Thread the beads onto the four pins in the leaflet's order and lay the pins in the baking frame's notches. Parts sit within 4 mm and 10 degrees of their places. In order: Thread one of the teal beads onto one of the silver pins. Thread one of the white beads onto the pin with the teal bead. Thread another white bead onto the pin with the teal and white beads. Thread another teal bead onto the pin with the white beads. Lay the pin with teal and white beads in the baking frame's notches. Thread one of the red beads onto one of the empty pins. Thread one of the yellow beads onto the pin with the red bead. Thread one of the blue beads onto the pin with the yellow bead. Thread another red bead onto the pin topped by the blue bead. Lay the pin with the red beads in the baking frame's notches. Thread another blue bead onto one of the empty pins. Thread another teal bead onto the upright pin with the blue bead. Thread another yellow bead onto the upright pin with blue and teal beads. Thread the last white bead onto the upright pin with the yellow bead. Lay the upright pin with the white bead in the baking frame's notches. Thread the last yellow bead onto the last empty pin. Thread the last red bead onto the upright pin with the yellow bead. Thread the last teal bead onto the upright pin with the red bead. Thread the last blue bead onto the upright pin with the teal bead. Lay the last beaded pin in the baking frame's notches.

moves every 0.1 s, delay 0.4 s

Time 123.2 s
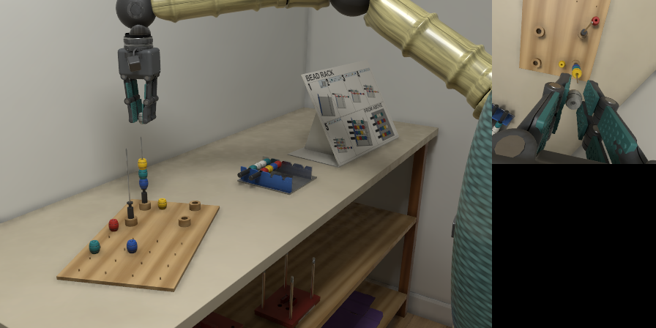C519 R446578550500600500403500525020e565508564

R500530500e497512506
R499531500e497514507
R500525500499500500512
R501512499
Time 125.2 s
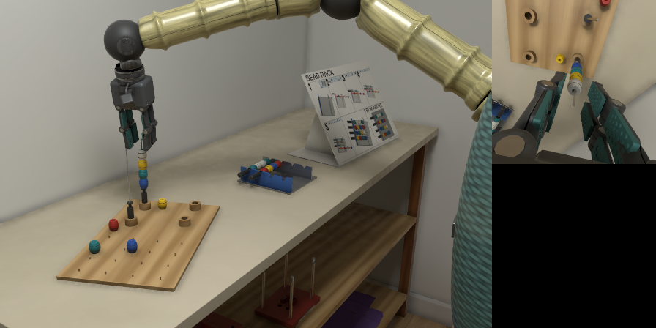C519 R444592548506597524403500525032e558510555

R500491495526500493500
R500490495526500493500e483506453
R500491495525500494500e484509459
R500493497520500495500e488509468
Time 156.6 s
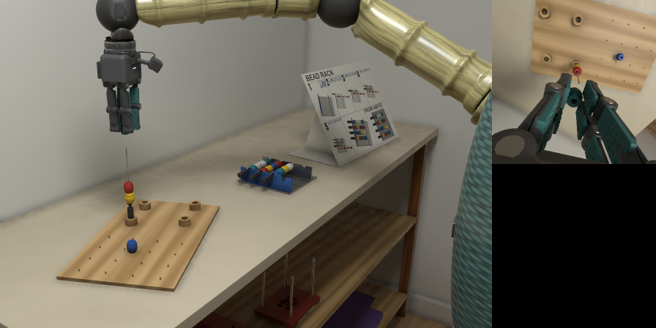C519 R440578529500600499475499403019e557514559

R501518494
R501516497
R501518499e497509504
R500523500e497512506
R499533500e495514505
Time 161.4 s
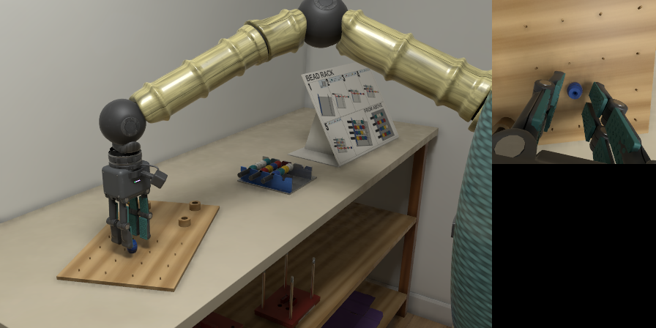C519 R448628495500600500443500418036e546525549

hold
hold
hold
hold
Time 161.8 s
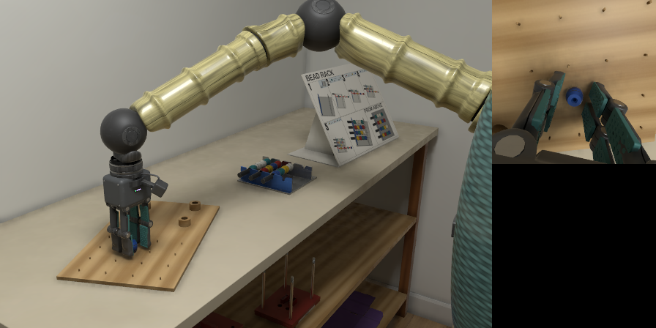C519 R448631495500600500444500417036e545526549

hold
R500489500
R501475500
R501460500e510482501
R501451500500501500500e511479501
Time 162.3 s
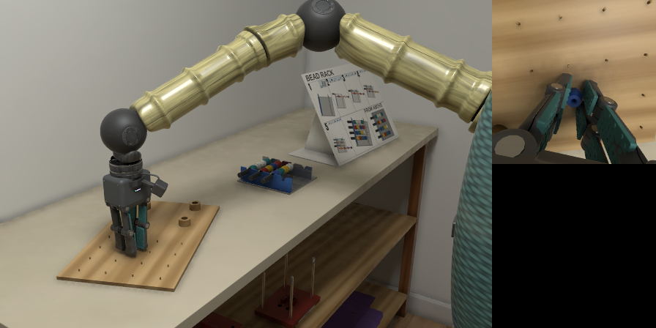C519 R448631495500600500444500417017e545526549

R499448505500505500500e512477500
R498449510500510500500e513477500
R497456518500517499500e512481500
R496463526500523499500
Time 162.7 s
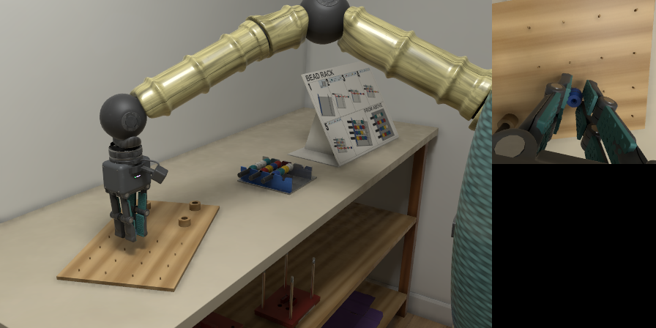C519 R448621495500600500443500418017e548521549

R494471530500527500500
R494476532500529500500e509488502
R494477532500530500500e508491502
R494477533500530500500e507491501
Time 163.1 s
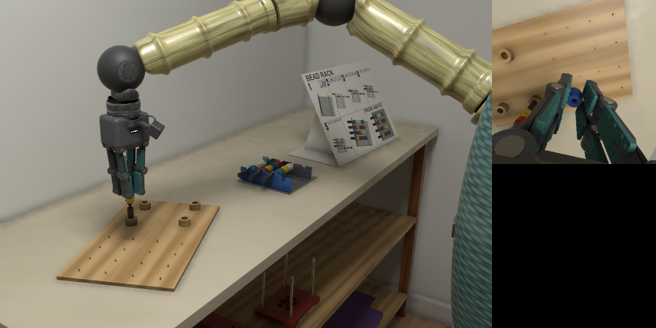C519 R447600500500600500432500427017e553512549

R494477533500529500500e506491499
R495479531500527500500e505492499
R496484524501522500500e503495499
R497488516501515500500e502496498
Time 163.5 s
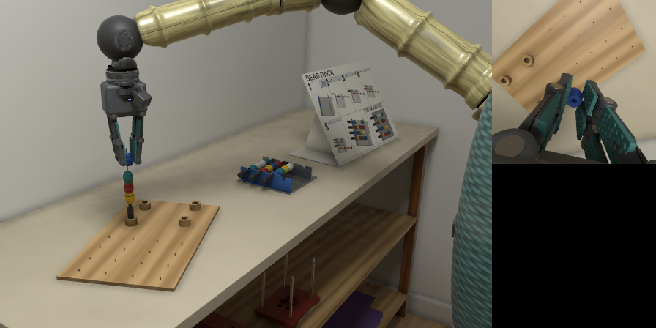C519 R445588513500600500408500462017e557506550

R498494508500508500500
hold
hold
hold
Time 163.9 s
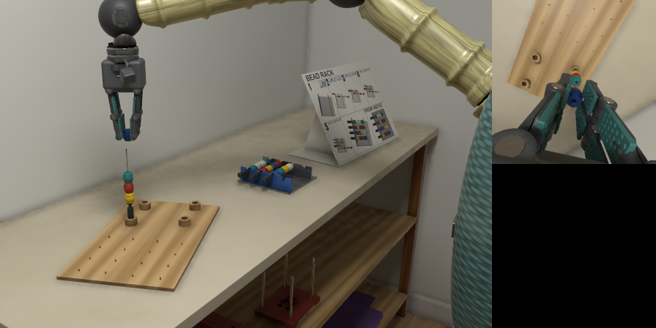C519 R442580526500600500400500501017e559503550

R498509498
R496518497
R496521498
R498518499
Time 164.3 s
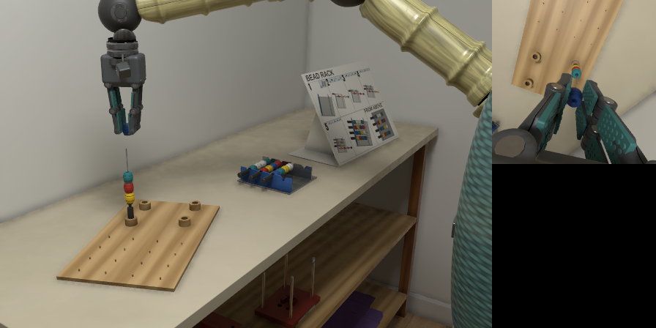C519 R442578528500600500400500508017e559503549

R501523499e496509505
R501529499e495511505
R499530500e495511504
R499524500500500500514e495509503
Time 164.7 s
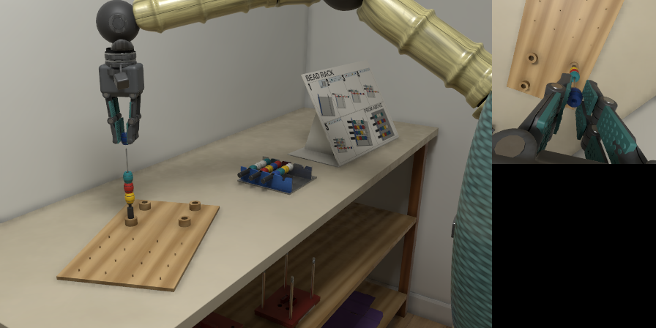C519 R440584528500600500400500508017e557505549

R500513500e497505502
R501504500e500501500
Re501500500
hold
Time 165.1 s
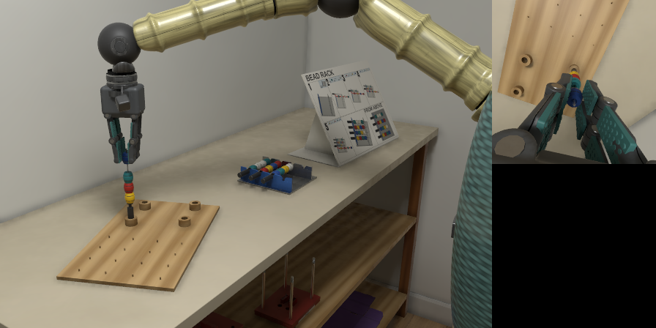C519 R440596528500600500400500507017e556509551

hold
hold
Re500502503
Re500508509
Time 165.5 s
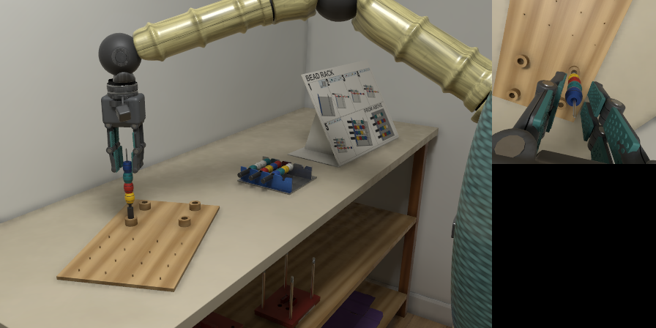C519 R441599528500600500400500508032e555511551

Re500512513
R500499500501500500500e500512512
R500492499503500500500e499503502
R500484498507500499500e499491489
R501482496515500499500e496481473
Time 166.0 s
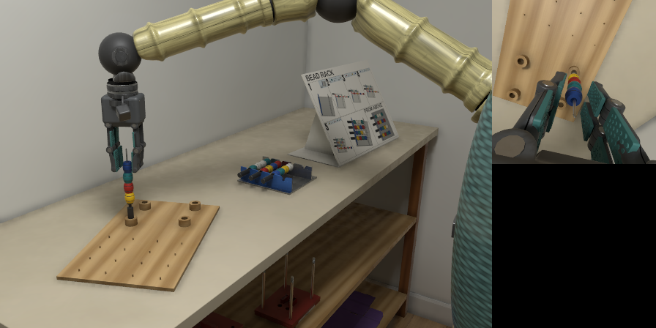C519 R441599527500600500400500508032e555512553

R501485495522500498500
R501489494525500498500
R500490495527500498500
R501491495527500498500e488486447
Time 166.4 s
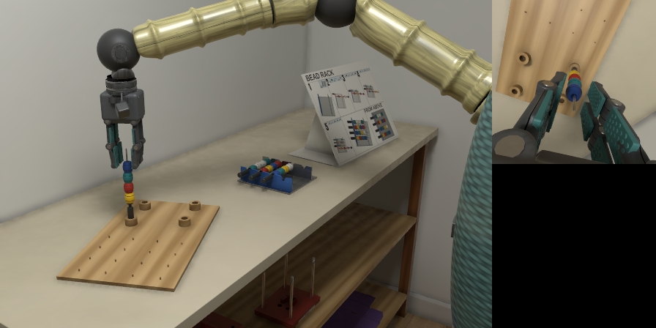C519 R441596528500600505400500508032e555513554

R501491495527500498500e488491448
R501492495527500498500e488496448
R501491495527500497500e488500448
R501490494527500497500e487507459
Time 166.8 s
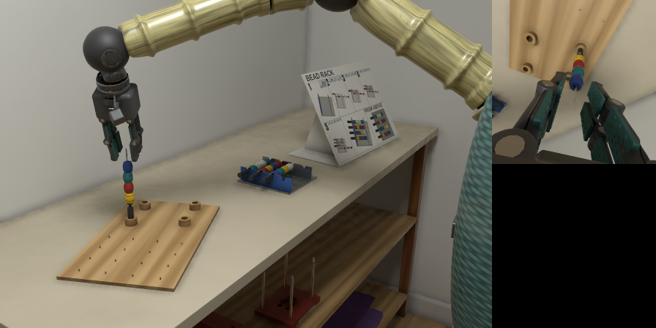C519 R441590526503592538400500507032e551504534

R501490495526500498500e487511467
R501494497521500499500e488513478
R501496497515500499500e491512490
R501498498509500499500e494509498
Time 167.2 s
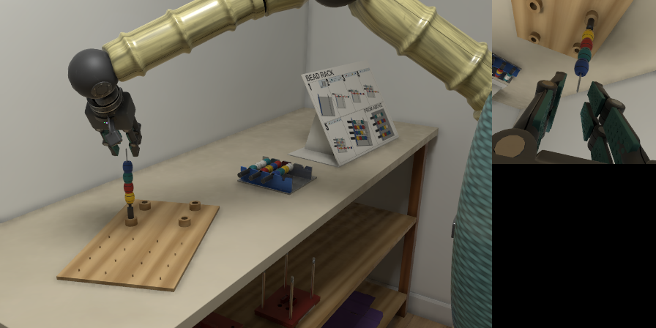C519 R441586524505571570400500507032e547501513

hold
hold
R500499500
R500500501500500500495
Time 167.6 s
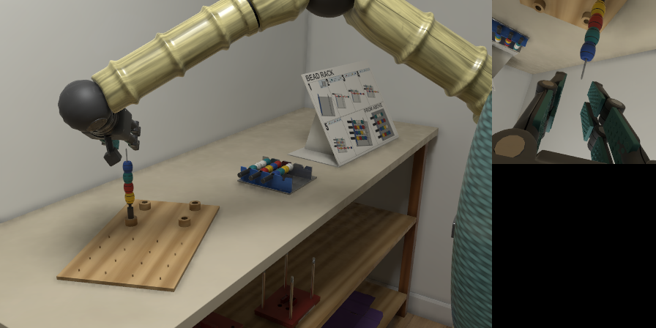C519 R441583522506547588400500507032e543506504

R498506506
R497511512
R497512515
R499509515
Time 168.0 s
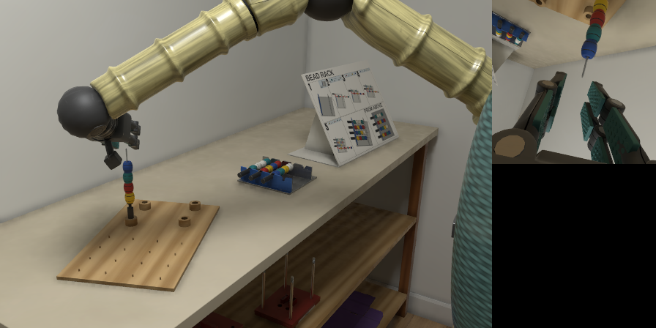C519 R441583522507544590400500507032e542507504

R501504509
R501501503
hold
R500500500500500500491
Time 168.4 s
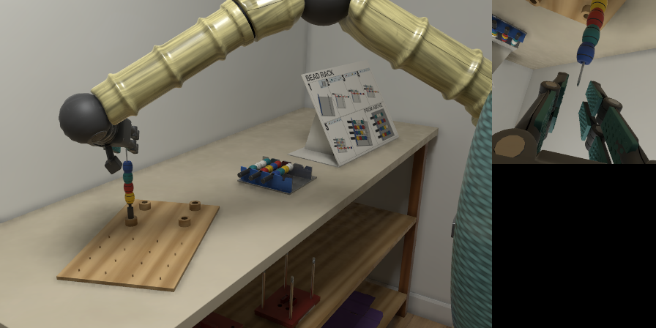C519 R440587527507544590400500507027e541509506

hold
hold
hold
R500500500500500500482
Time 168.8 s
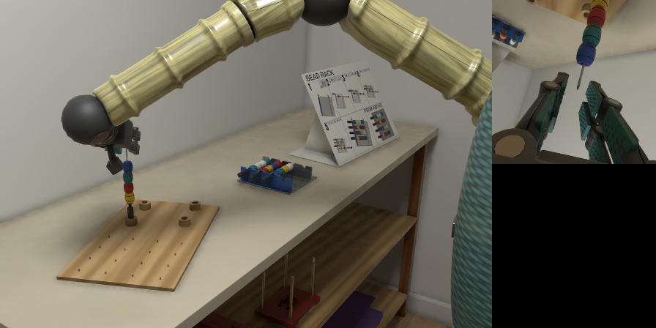C519 R440588528507544590400500507027e541509507

hold
hold
hold
hold
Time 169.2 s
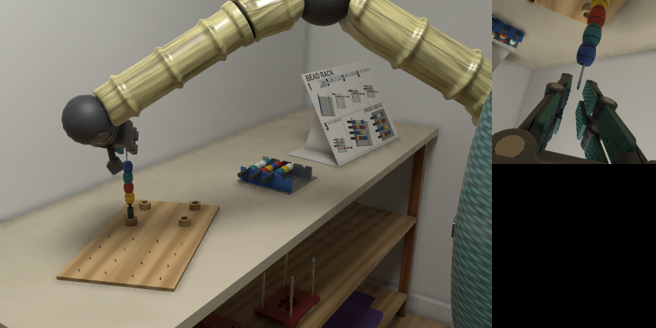C519 R440588528507544590400500507014e541509507

hold
R500491500
R501481500e505492502
R504473502498501500500e509486506
R509473506497502501500e513482510
R518480513493502501500e518478522
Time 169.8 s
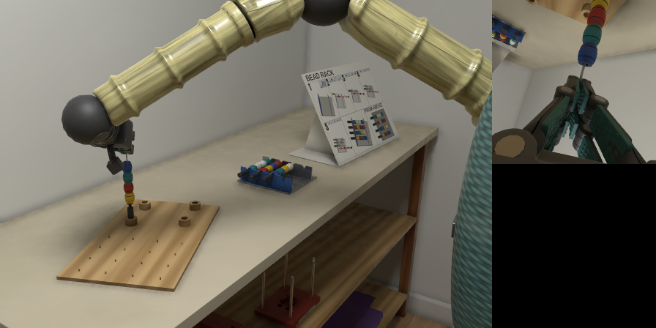C519 R440588528507544590400500507001e541509507

R527491521489503501500e523477534
R533501526487505501500e525479542
R534508527486505502500e525484546
R534511526486505502500e528487547
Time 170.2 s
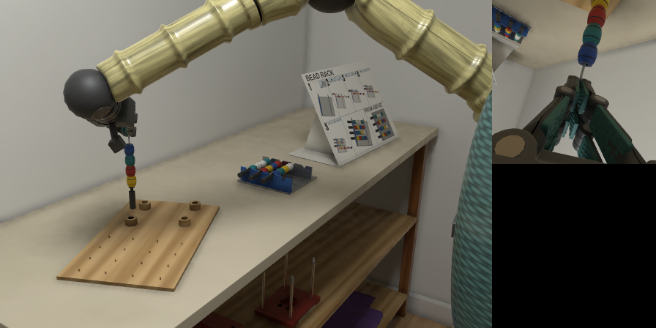C519 R443577530508547588400500509001e544504509

R535511526486505502500e529490548
R535510527486505502500e531491548
R535511527485505502500e533494548
R535511526486505503500e535497548
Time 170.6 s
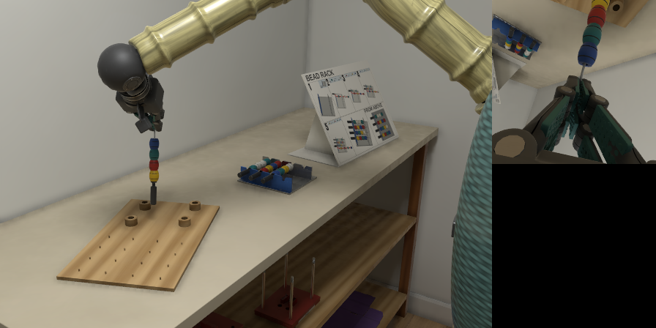C519 R457578541511563577401499515001e555494526

R535510526486505503500e536499548
R534510526486505503500e538501548
R534511526486505503500e540505546
R534511527486505503500e542507545
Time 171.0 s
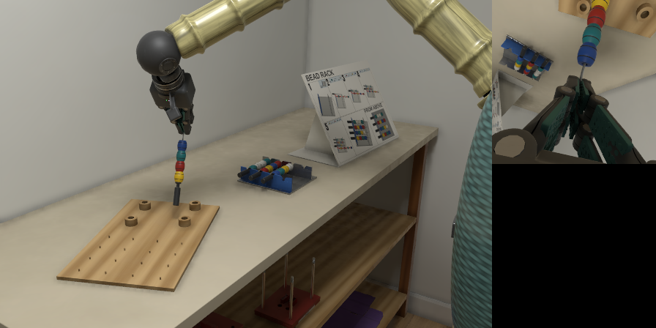C519 R472583553513578562402500521001e569490547

R535510527486505504500e545509545
R534509526487505504500e546512543
R534510526487505504500e547515541
R534510526487505505500e549517539
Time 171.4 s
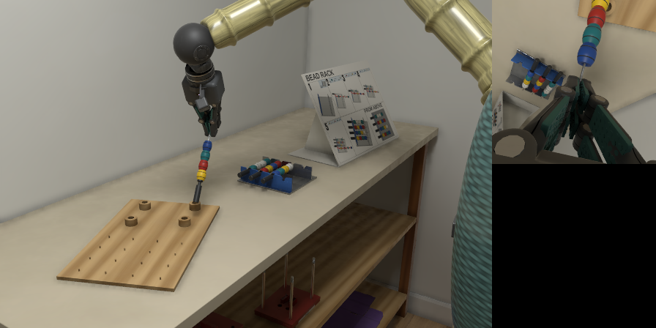C519 R487588564513589544404500528001e585491567

R534510526487505505500e551520538
R534510526487504505500e552523535
R534510526487504505500e553525532
R534510526487505505500e554528530
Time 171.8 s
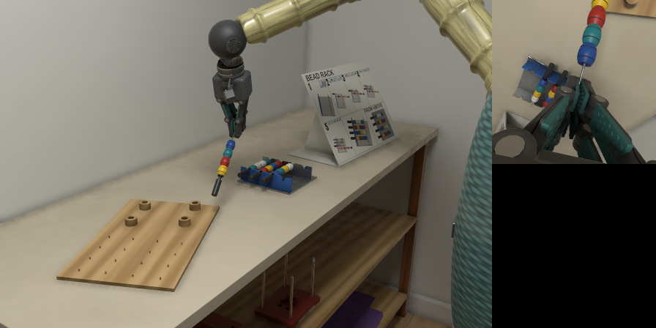C519 R502593576509596525406500535001e605496585

R533509526487505506500e554530527
R533510526487504506500e554532524
R534510526488504506500e554534520
R533510525488505506500e552537517
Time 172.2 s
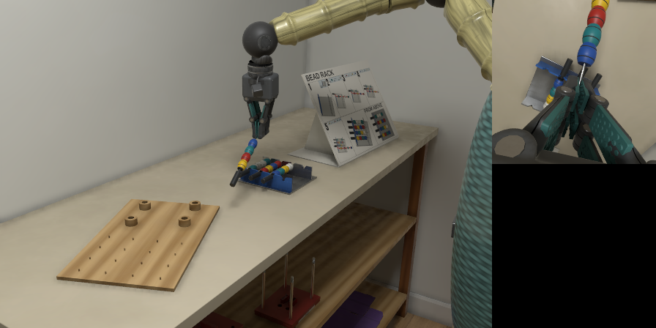C519 R517597587502600505409500542001e627505601

R531509524489505506500e550537513
R529508522490504506500e545533509
R527508520491503505500e540533507
R523508518492503505500
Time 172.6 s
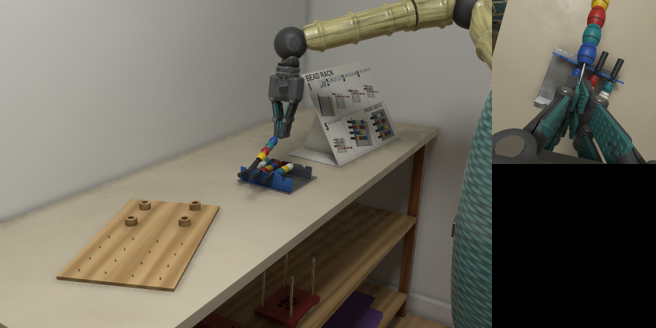C519 R531602599492599486412500548001e651519612

R521509516492503504500
R517510513494502504500
R513512511495502503500
R509513507497502502500
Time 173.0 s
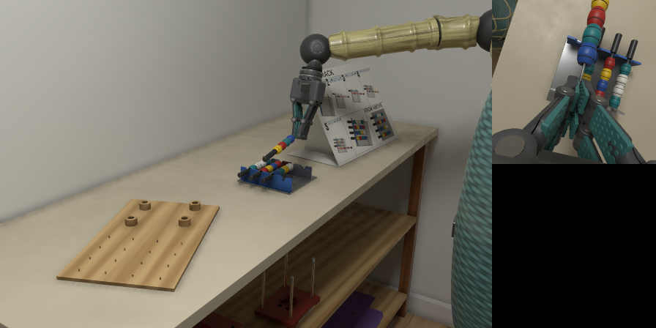C519 R544606608483595473415500553001e671534616

R506513504498501501500
R504511502
R501509500
R500504499
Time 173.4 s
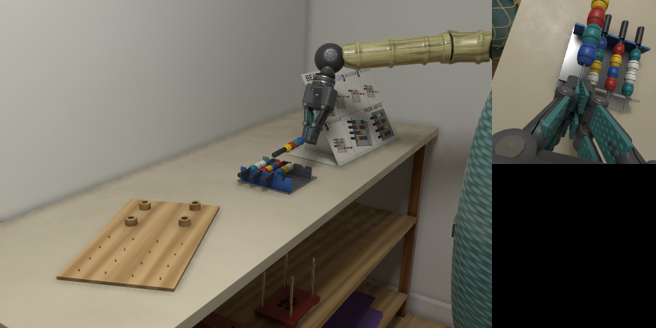C519 R551611614476591465417500556001e682545617

R500501499500500501500
hold
hold
hold
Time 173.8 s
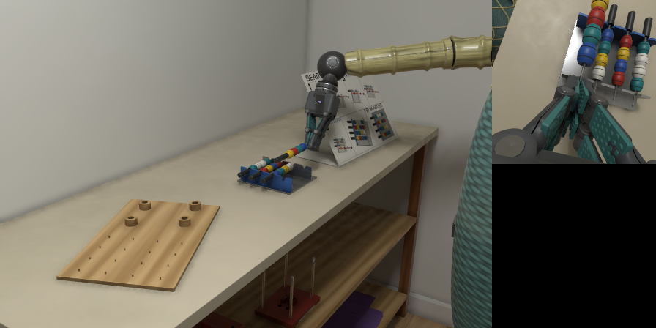C519 R552616615476590464418500557001e684548617

hold
R499498499
hold
hold
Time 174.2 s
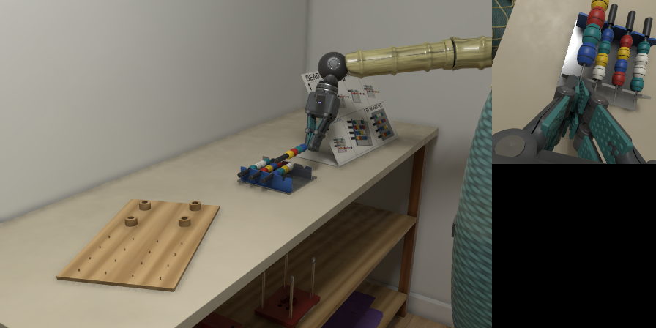C519 R552616615475590464418500557001e685548617

hold
R499508498
R498518498500500499500
R498526498e495504502
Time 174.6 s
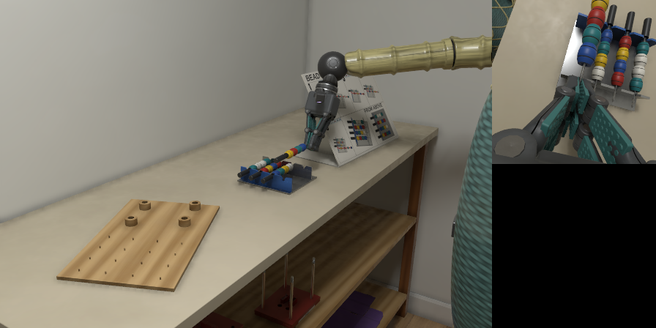C519 R552616615475590464418500557001e684548617

R499528499501500500500e496506502
R500522499e497507502
R500513499
R500509499
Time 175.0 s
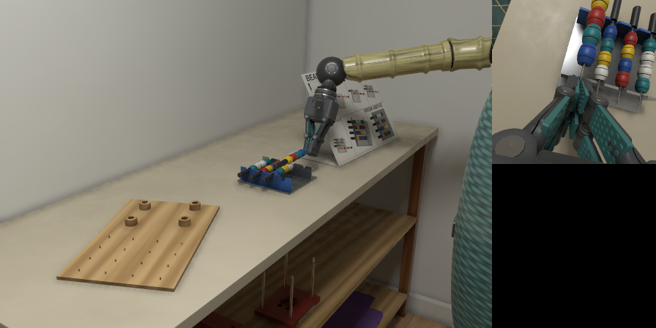C519 R551621615476590464417500556001e683548618

R500507499
R500504500
R501501501
R502500502
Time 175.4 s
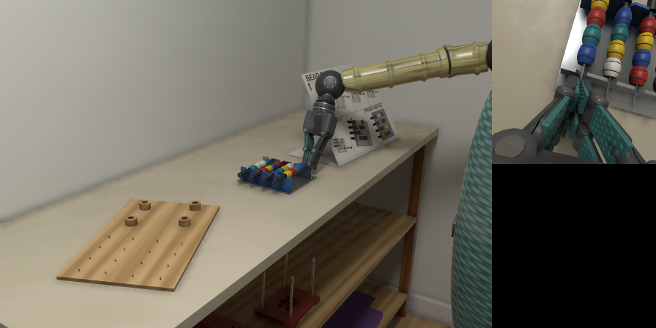C519 R551630615476590465417500556001e682550618

R502500503
hold
R501500501500500500514
hold
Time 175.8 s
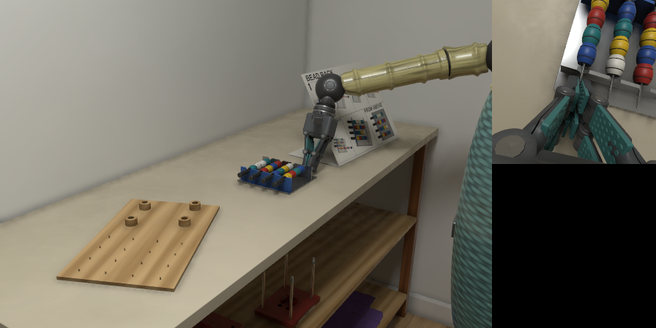C519 R552631615476590465417500556001e682551618

hold
hold
hold
hold
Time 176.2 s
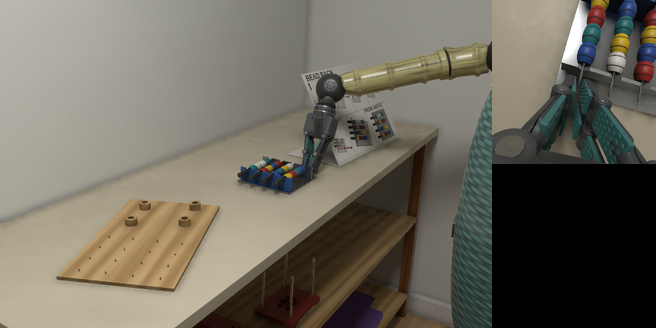C519 R552632616475590464417500556017e682551618

hold
R500488501
R501474501500500499520
R503459502
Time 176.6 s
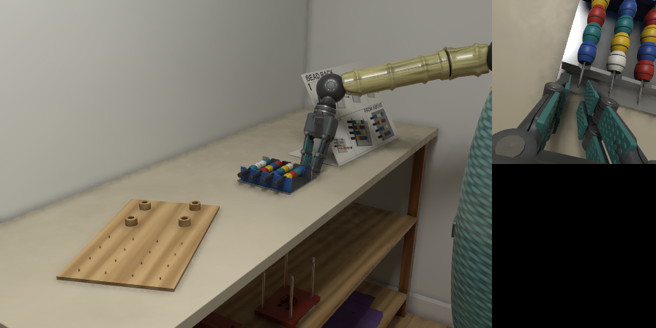C519 R552632616475590465417500556020e682551618

R504450503500500500540
R503445504500500500528e506494497
R503447504500500500527
R502458503
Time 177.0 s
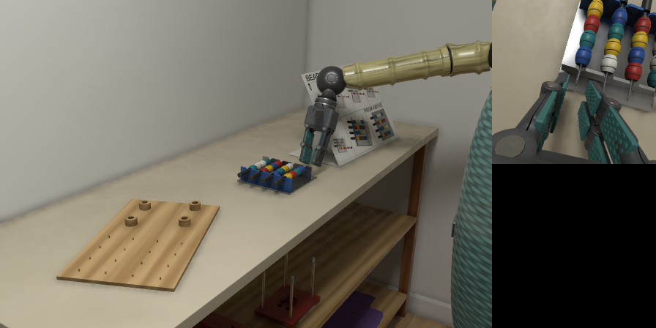C519 R553624616476590464417500556034e683550618

R502470502
R501485500
hold
hold
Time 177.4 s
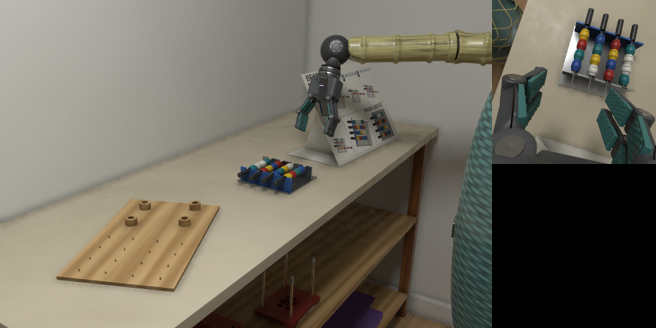C519 R554602618475590465418500557079e686547617

hold
hold
hold
hold
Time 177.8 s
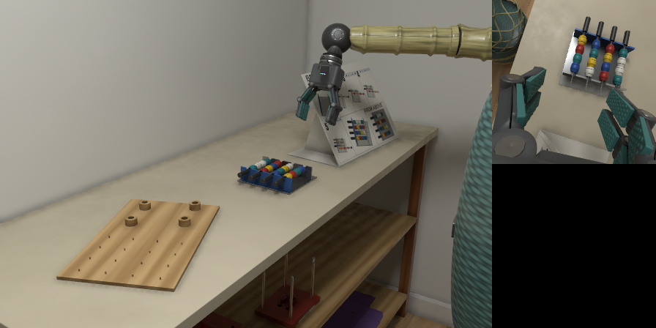C519 R554597619475590465418500557080e687545616

hold
hold
hold
hold
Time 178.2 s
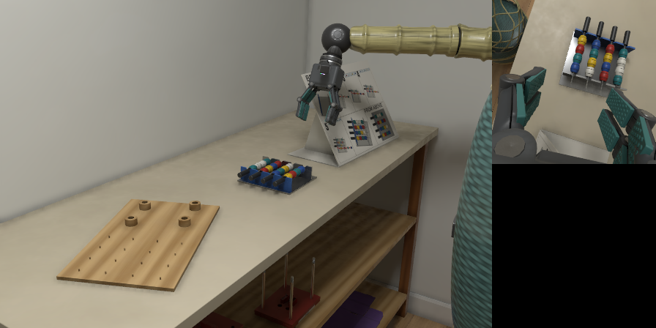C519 R554597619476590464418500557080e687545616

hold
hold
hold
hold
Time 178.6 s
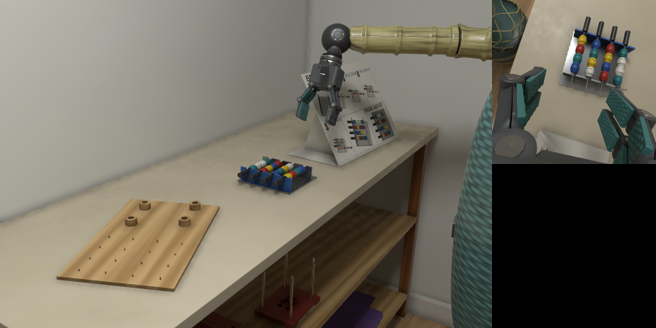C519 R554597619476590464418500557080e687545616

done
